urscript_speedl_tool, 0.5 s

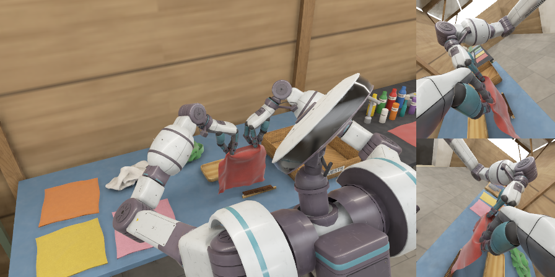R 172 813 1203, -6 100 -2, -93 -6 -37, 0, tips 20 51 154, 31 64 155, 6 62 154. L 56 814 1155, 13 99 6, -91 15 -38, 0, tips 20 -49 153, 35 -61 154, 3 -61 155. Base. Camera 1898, -2 55 84, 100 4 0

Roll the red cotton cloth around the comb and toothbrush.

speedl(in_tool([0.070, 0.094, 0.005, 0.00, 0.00, 0.00]), a=5) # right
rq_move(255) # right
set_thumb([0.000, 0.000, 0.000]) # right
set_index([0.000, 0.000, 0.000]) # right
set_middle([0.000, 0.000, 0.000]) # right
speedl(in_tool([0.072, 0.094, -0.017, 0.00, 0.00, 0.00]), a=5) # left
rq_move(255) # left
set_thumb([0.000, 0.000, 0.000]) # left
set_index([0.000, 0.000, 0.000]) # left
set_middle([0.000, 0.000, 0.000]) # left
set_base([0.000, 0.000, 0.000])
